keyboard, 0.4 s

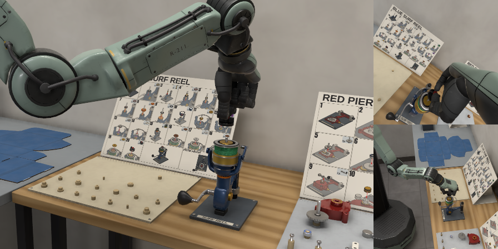R 101 212 882, -4 100 2, 42 0 91, 0, tips 22 42 129, 25 68 131, 8 53 78, -13 51 69. Base. Camera 440, 1 25 97, 100 -5 0

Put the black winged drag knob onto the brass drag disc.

> d4 s2 x1
